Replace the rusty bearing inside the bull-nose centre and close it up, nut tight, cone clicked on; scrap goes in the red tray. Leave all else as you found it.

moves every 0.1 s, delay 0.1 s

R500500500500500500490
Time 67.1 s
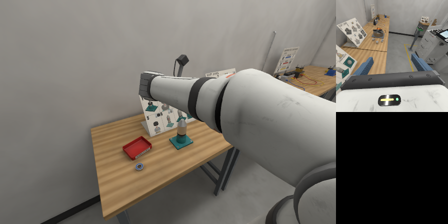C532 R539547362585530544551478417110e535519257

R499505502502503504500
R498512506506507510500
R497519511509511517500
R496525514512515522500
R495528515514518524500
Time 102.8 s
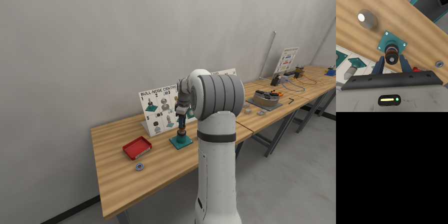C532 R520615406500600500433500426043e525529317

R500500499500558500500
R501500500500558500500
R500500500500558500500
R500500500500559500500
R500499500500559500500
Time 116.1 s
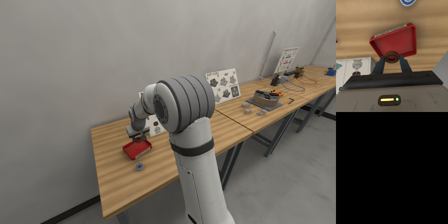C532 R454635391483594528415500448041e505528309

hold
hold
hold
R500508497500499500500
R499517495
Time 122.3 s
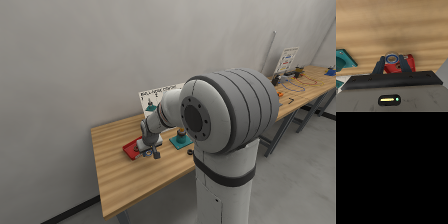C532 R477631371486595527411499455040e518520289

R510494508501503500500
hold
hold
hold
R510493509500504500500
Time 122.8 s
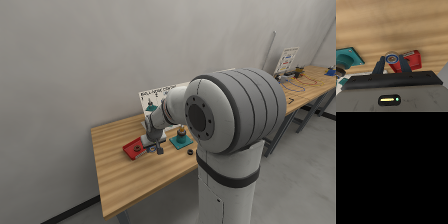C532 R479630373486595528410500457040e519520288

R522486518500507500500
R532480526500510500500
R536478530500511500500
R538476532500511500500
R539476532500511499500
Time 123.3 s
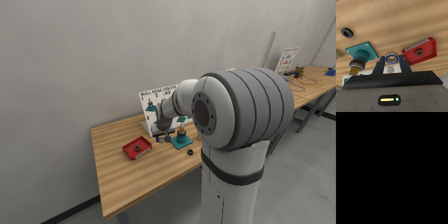C532 R497619388491595529403499474040e522520290

R539475531500511499500
R538475531500510499500
R538476531500510500500
R536479530500509500500
R528492524501507499500
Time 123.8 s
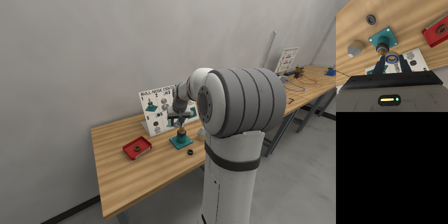C532 R517607404497595530400499492040e525521297

R519505516501504499500
R509507507
R503503502500501500500
hold
hold
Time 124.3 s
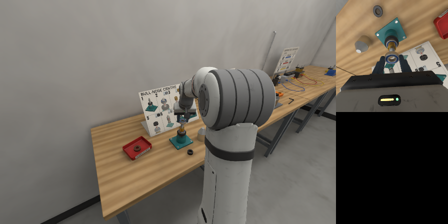C532 R520609407498595530400500495040e526522301

R500506499
R500513498
R500517498
R500517500
R500515500
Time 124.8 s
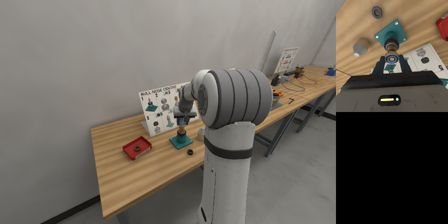C532 R520616406498595530400500494040e526523303

R500512500
R500506499
hold
hold
R500501500500500500514
hold
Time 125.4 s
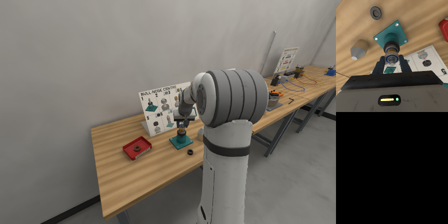C532 R520619406498595531400500495042e526523304

hold
hold
R500500499
hold
hold
hold
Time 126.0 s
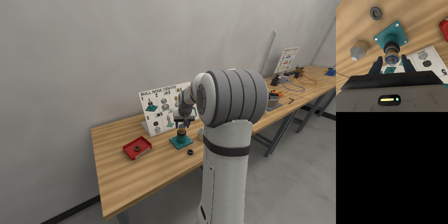C532 R520619406498595531400500494054e526523304

R502490493498500500503
R505483485496501500500
R511491474493502500500
R517508465490503500500
R519522464488504500500
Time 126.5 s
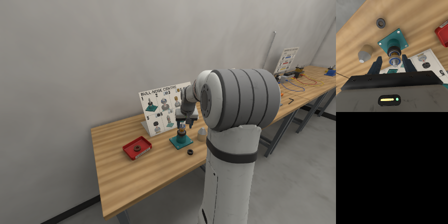C532 R524617396499598521400499497057e527522298

R518529467488504499500
R514536474488504499500
R511539480489503500500
R506535488492502500500
R502526494495501500500
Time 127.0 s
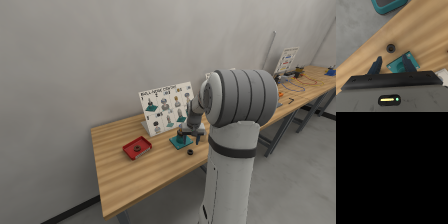C532 R531635383500600502400500503057e529524305

R500514498
hold
hold
hold
R500511500500500500490
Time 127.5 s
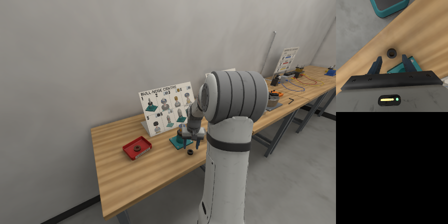C532 R531639383500600500400500504057e529525308

R501521499
R501522500
R501515500
R500510499
R500505500
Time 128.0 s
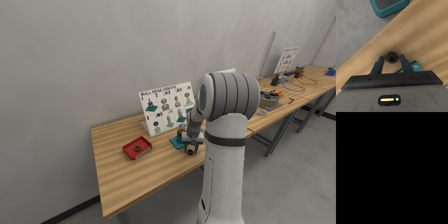C532 R532648383500600500400500504047e529527313

R500502500
hold
R500500500500500500460
R500499500500500500460
R500500500500500500460
R500500500500500500460
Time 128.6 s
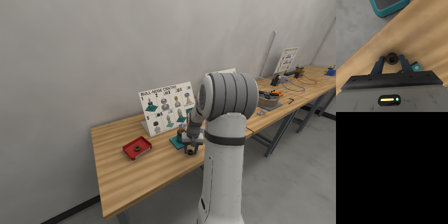C532 R532648383500600500400500504034e529527313

hold
hold
hold
hold
R500487500500491500500
R499473501500480500500
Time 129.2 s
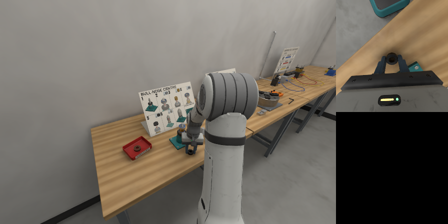C532 R532646383500600500400500499033e529527312

R499465501500466500500
R499464503500455500500
R498463505500450500500
R497463507500449500500
R495465509500448500500
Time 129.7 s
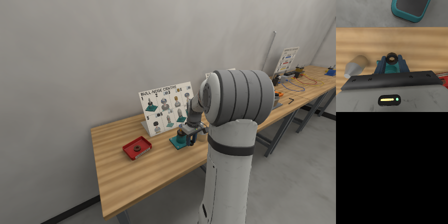C532 R531627385500600500431500428033e529523304

R494466513500448500500
R492468516500447500500
R490470519500447501500
R489474523500447501500
R488478526500446500500
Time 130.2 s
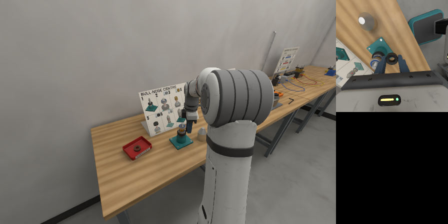C532 R525609395500600500530500405033e527524305

R486482528500446500500
R485487528500448500500
R490502521501458501500
R494516512501471501500
R498514504501485500500
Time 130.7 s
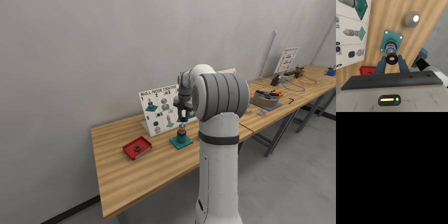C532 R520608406500600500586500448033e525528315

R499505501500495500500
hold
hold
R500504499
R500507499
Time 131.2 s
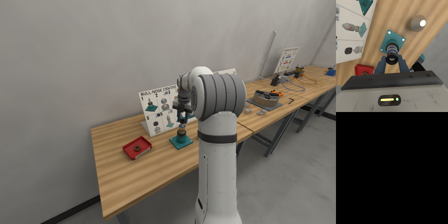C532 R520610406500600500588500452033e525529316

R500508499
R500508500
R500507500
R500507500500503500500
R501504499500516500500
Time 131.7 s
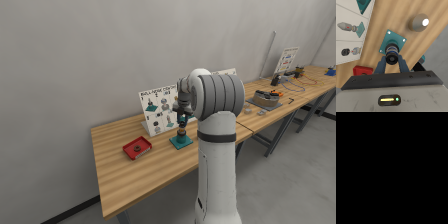C532 R520615406500600500586500448033e525529317

R500501500500532500500
R500501500500546500500
R500501500500553499500
R500501500500556499500
R500501500500557500500
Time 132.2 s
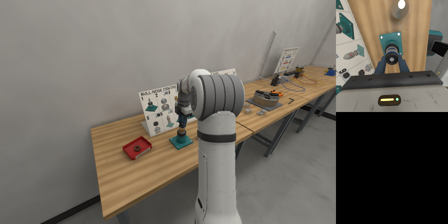C532 R520615406500600500513500401033e525529317

R500501500500557500500
R500501500499557500500
R500501499499557500500
R500501499499557500500
R500501499499557500500
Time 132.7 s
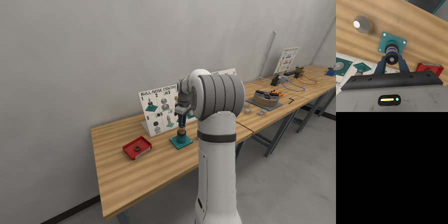C532 R520615406500600501428500431033e525529317

R500501499499557500500
R500501499499557500500
R500501499499557500500
R500501499499557500500
R500501499499558500500
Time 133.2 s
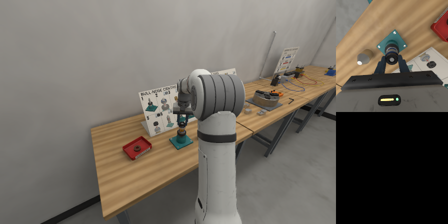C532 R520615406500600501408500538033e525529317

R500501499499558500500
R500501499499557500500
R500501499499557500500
R500501499499557500500
R500501499499557500500
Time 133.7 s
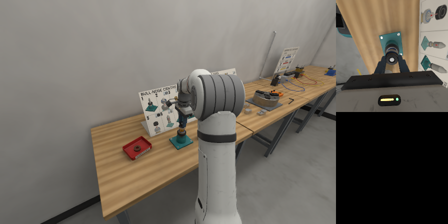C532 R520615406500600501488499599033e525529317

R500501499499557500500
R500501499499557500500
R500501500499556500500
R500501500499548500500
R500501500499537500500
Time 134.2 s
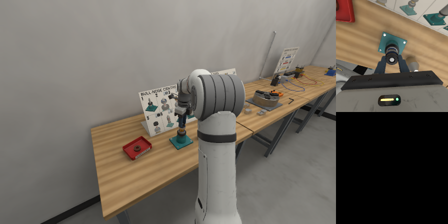C532 R520615406500600501570500572033e525529317

R500501500499521500500
hold
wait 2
R500501500500500500514
R500501500500500500510
hold
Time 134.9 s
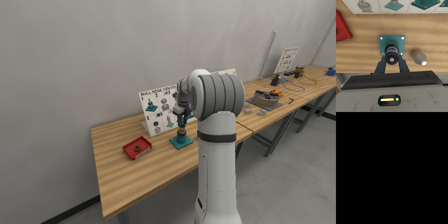C532 R520615406500600501582499557033e525529317

hold
hold
hold
R500500500500491500500
R500500500500475500500
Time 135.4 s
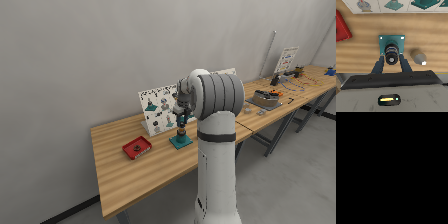C532 R520615406500600500576500565043e525529317

R500500500500459501500
R500499500500449501500
R500499500500444500500
R500500499500442500500
R500500499500442500500
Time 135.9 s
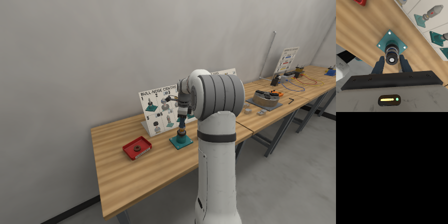C532 R520615406500600500500500600043e525529317

R500500500500442500500
R500499500500442500500
R500500500500442500500
R500500500500442501500
R500500500500441501500
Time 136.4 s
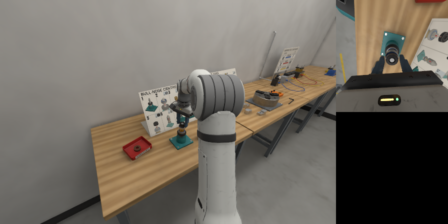C532 R520615406499600500408500538043e525529317

R500499500500441500500
R500499500500442500500
R500500500500442500500
R500500500500442500500
R500500500500442500500
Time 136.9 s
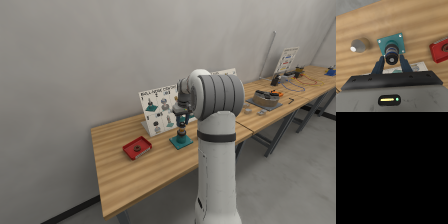C532 R520615406500600500416500446043e525529317

R500499500500442501500
R500500500500442501500
R500500499501442500500
R500500499501442500500
R500499500500442500500
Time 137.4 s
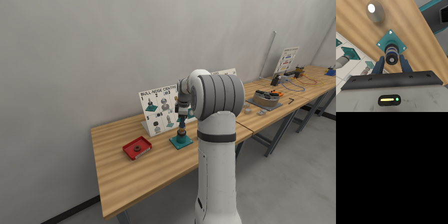C532 R520615406500600500507500400043e525529317

R501500501500442500500
R500500500500442500500
R500499499500450501500
R500499500500465501500
R500500500500480500460
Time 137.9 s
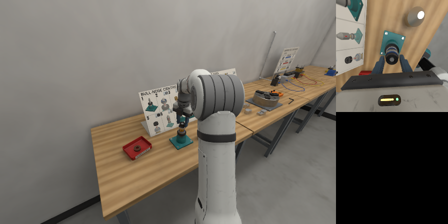C532 R520615406500600500586500448043e525529317

R500500500500492500460
R500500500500498500460
R500500500500500500466
hold
hold
R500500500500509500500
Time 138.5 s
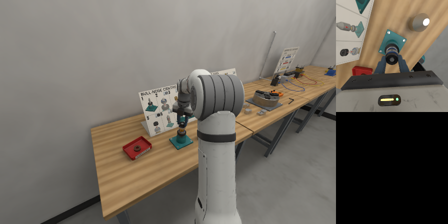C532 R520615406500600500588500452033e525529317

R500500500500525500500
R500500500500540500500
R500500500500550499500
R500500500500555499500
R500500500500556499500
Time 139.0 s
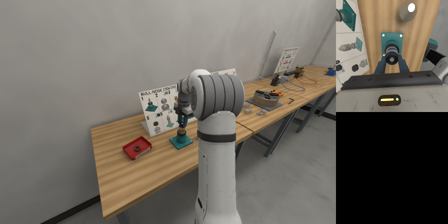C532 R520615406500600500543500410033e525529317

R500500500500557500500
R500500500500557500500
R500500499499557500500
R500500499499557500500
R500500499499557500500
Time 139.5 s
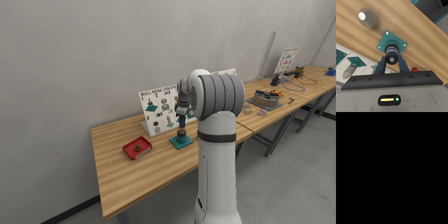C532 R520615406500600500443500418033e525529317

R500500499499557500500
R500500499499557500500
R500500499499558500500
R500500499499558500500
R500500499499557500500
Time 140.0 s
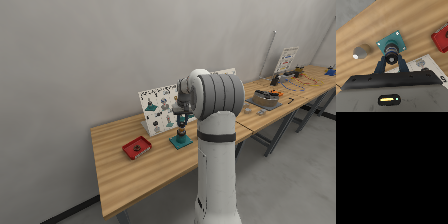C532 R520615406500600500402500519033e525529317

R500500499500557500500
R500500499500557500500
R500500499499557500500
R500500499499557500500
R500500499500557500500
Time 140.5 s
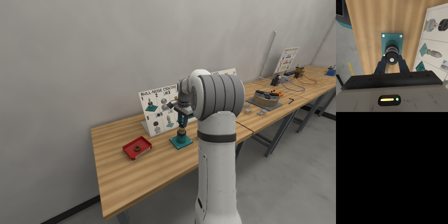C532 R520615406500600500458500591033e525529317

R500500499500557499500
R500500499499557500500
R500500500499557500500
R500500500499552500500
R500500500499543500500
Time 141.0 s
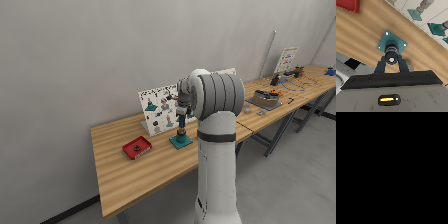C532 R520615406500600500564500577033e525529317

R500500500499529500500
R500500500500514500500
hold
hold
R500500500500500500514
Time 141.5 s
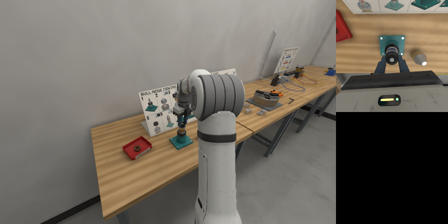C532 R520615406500600500582500557032e525529317

R500500500500500500510
hold
hold
hold
hold
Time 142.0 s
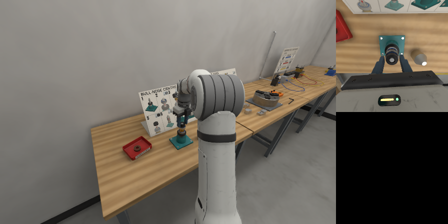C532 R520616406500600500582500557042e525529317

R500500500500497500500
R500500500500483500500
R500500500500467500500
R500499500500454500500
R500499499500446500500
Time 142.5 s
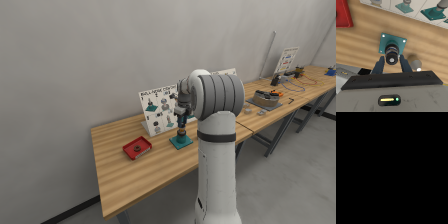C532 R520615406500600500550500586042e525529317

R500500499500443500500
R500500500500442501500
R500500500500442501500
R500500500500442500500
R500500500500442500500
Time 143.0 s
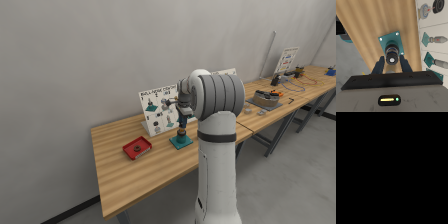C532 R520615406500600500440500580042e525529317

R500500500500441500500
R500500500500442500500
R500499500500442500500
R500499500500442500500
R501500500500442500500
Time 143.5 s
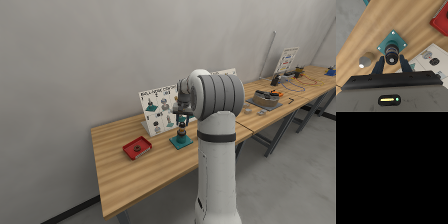C532 R520615406500600500400500496042e525529317

R500500500500442501500
R500500500500442501500
R500500500500442500500
R500500499501441500500
R500500499500441500500
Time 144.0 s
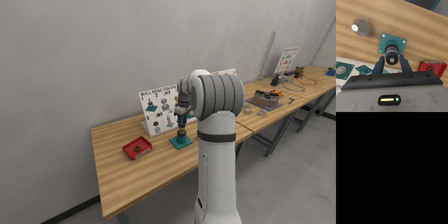C532 R520616406500600500456500410042e525529317

R500499500500442500500
R500500501500442500500
R500500500500442501500
R500500499500442501500
R500500500501445500500
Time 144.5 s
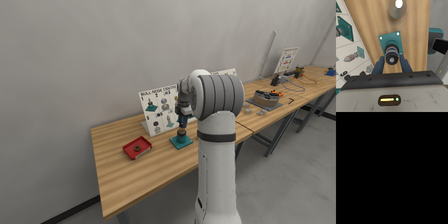C532 R520616406500600500565500424042e525529317

R500500500501457500500
R500499500500472500460
R500499500500487500460
R500500500500496500460
R500500499500500500465
